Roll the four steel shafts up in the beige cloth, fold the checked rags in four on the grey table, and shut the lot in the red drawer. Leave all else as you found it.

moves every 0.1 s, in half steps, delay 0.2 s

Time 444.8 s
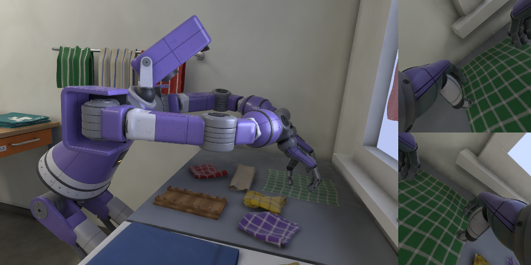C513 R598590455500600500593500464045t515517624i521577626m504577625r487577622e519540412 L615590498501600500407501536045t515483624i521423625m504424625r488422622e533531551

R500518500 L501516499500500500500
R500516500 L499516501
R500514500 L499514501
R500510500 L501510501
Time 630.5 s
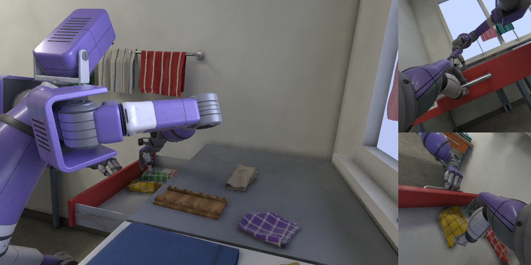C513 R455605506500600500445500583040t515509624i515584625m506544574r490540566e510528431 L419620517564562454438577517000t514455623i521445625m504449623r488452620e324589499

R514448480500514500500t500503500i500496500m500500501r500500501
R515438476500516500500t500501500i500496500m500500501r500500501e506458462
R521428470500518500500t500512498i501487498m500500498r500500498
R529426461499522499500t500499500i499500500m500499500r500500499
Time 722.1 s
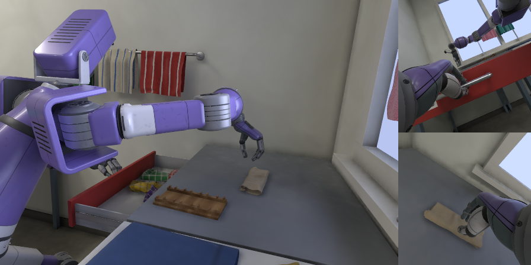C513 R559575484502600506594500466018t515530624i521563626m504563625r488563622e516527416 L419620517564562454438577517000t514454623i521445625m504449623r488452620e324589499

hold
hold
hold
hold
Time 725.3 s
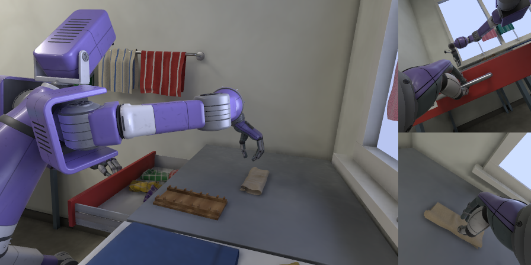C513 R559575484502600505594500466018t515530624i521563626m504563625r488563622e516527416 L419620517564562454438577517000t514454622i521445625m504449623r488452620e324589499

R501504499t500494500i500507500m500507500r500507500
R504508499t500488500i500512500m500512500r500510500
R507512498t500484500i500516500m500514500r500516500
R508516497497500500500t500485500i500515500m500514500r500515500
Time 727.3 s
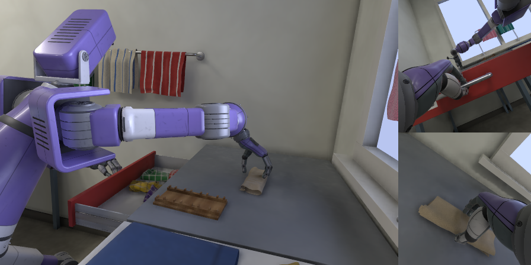C513 R564591482501600503594500466060t515509625i521585626m504584625r488584622e516534417 L419620516564562454438577518000t514455622i521445625m504449623r488452620e324589499

R500508500
R499506499
hold
hold
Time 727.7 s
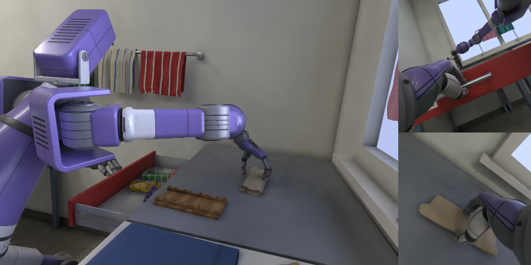C513 R564592482501600504594500466059t515509625i521585626m504584625r488584622e516534418 L419620516564562454438577518000t514455622i521445625m504449623r488452620e324589499

hold
R500506500
Ri500499500
hold
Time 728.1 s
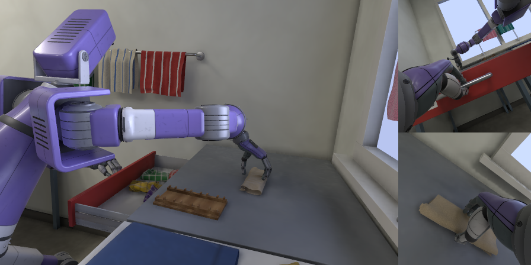C513 R564592482501600504594500466059t515509625i521585626m504584625r488584622e516534418 L419620516564562454438577518000t514455622i521445625m504449623r488452620e324589499

Ri500499499
R497506500m500502501
hold
R494504500i500501500
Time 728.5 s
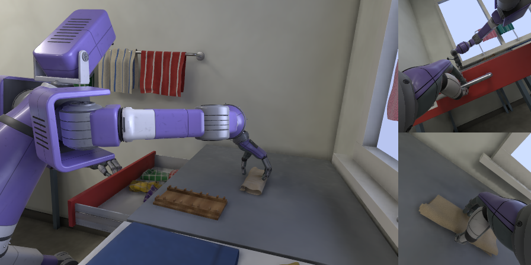C513 R564592482502600503594500466059t515509624i521584625m504583625r488584622e516534418 L419620516564562454438577518000t514455622i521445625m504449623r488452620e324589499

R492504500
R489506503m500502501
R489506503
R486504503m500501501
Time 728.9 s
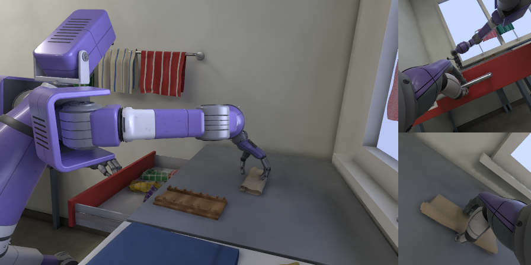C513 R563592483502600503594500466060t515509624i521584625m504585625r488584622e516534418 L419620516564562454438577518000t514455622i521445625m504449623r488452620e324589499

R486504503
R486502503
R485502505m500498500
R483502506i500500501m500497500
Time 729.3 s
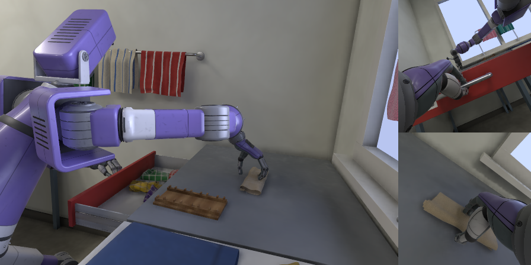C513 R560593484501600503594500466062t515509624i521585625m504588626r488584622e516534418 L419620516564562454438577518000t514455622i521445625m504449623r488452620e324589499

R485502507m500496500
R486502506m500495500 Lt501485494
R483504506i500499500
R483504506m500494499
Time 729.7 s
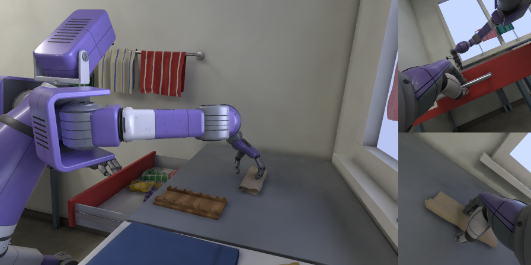C513 R558592485502600503594500466062t515509624i521585626m504588626r488584622e516534418 L419620516564562454438577518000t514455622i521445625m504449623r488452620e324589499

R486506506m500493499
R487506504
R489506503m500494500
R492506503
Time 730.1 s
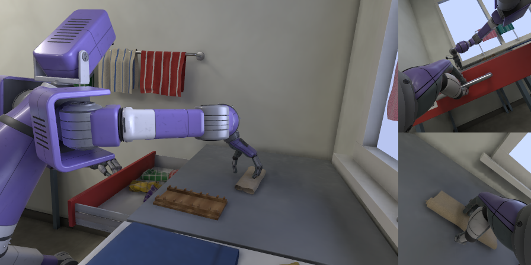C513 R555592485502600503594499466060t515509624i521584626m504585625r488584622e516534419 L419620516564562454438577518000t514455623i521445625m504449623r488452620e324589499

hold
hold
R499506499m500501501
Rm500503501
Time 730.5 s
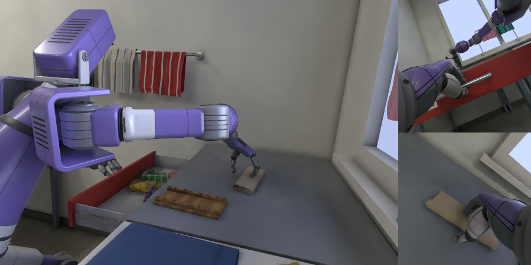C513 R554592486502600503594500466057t515509624i521584626m504579624r488584622e515534419 L419620516564562454438577518000t514455623i521445625m504449623r488452620e324589499

Rm500504502
Rm500505502
Rm500506502
Rm500506501
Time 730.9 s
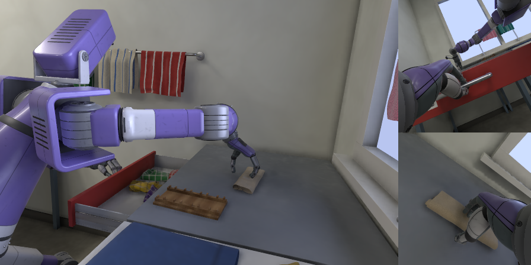C513 R554592486502600504594500466057t515509625i521584626m504580625r488584622e515534419 L419620516564562454438577518000t514455623i521445625m504449623r488452620e324589499

Rm500507501
hold
Rm500506501
hold
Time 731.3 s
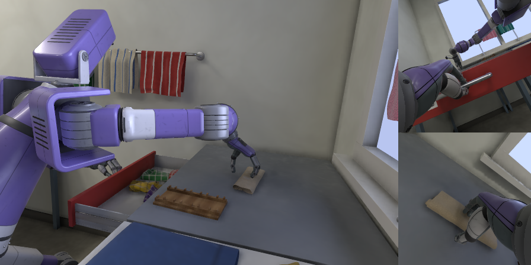C513 R554592486502600503594500466060t515509625i521584626m504584625r488584622e515534419 L419620516564562454438577518000t514455623i521445625m504449623r488452620e324589499

hold
Rm500501501
Rm500499501 Lt500485493i500509497
Rm500497501
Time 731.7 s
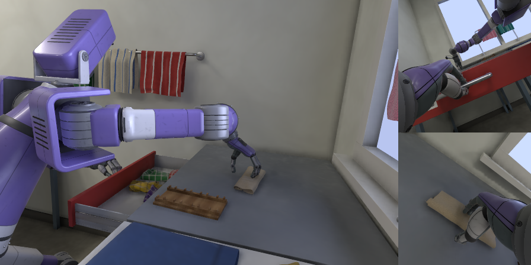C513 R554592486502600503594499466062t515509625i521584626m504589625r488584622e515534419 L419620516564562454438577518000t514455623i521445625m504449623r488452620e324589499

Rm500496501
Rm500495501
Rm500494501
Rm500493500
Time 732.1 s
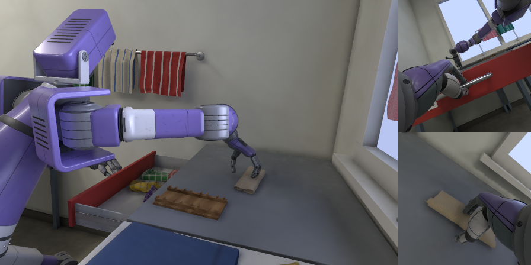C513 R555592486502600503594499466062t515509624i521584626m504589626r488584622e515534419 L419620517564562454438577517000t514455623i522445625m504449623r488452620e324589499

Rm500493500
Rm500493499
Rm500493500
Rm500494500
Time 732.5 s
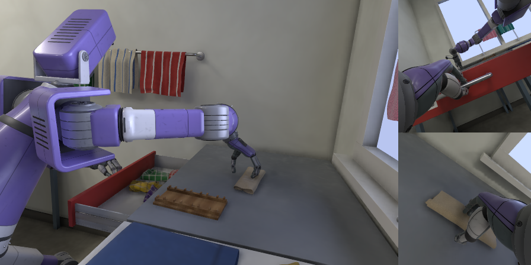C513 R555592486502600503594500466060t515509624i521584626m504585626r488584622e515534419 L419620517564562454438577517000t514455623i522445625m504449623r488452620e324589499

Rm500495500
hold
Rm500497499
hold
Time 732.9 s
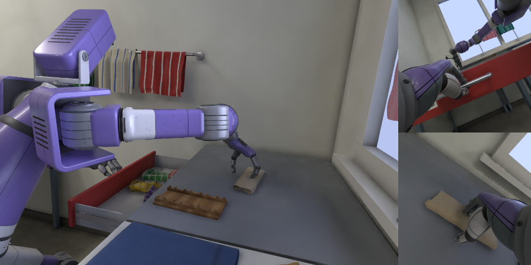C513 R555592486502600503594500466059t515509624i521584626m504583625r488584622e515534419 L419620517564562454438577517000t514455623i522445625m504449623r488452620e324589499

hold
Rm500498500
R497504500m500499501
hold
